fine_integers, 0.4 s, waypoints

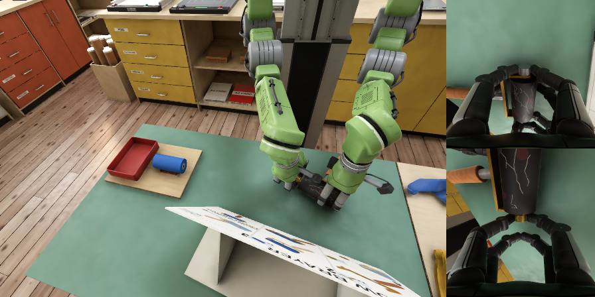R 456 -46 30, -34 21 -92, 80 -45 -40, 15, tips 19 -15 146, 18 16 146, -18 6 143, -18 -6 142. L 514 69 32, 0 0 -100, 85 -53 0, 16, tips 19 22 146, 18 -10 147, -18 -40 146, -18 36 146. Base. Camera 884 -123 603, -65 -20 -73, -21 97 -8
45600,-4561,3042,-23896,-13882,2764,1489,1855,-1506,14592,1842,1583,14619,-1842,585,14268,-1842,-574,14243,51410,6850,3239,27450,15264,27,1619,1904,2200,14597,1842,-1019,14694,-1842,-3996,14636,-1842,3567,14619,0,0,0

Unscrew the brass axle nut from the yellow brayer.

45208,-4346,2899,-29827,-17395,-3037,14,1852,-164,14012,1842,-371,13818,-1842,-256,13858,-1842,325,13854,51425,6930,3193,27469,15265,-10,44,1858,1036,14198,1742,600,13980,-1942,-1993,14317,-1942,1664,14221,0,-5,0
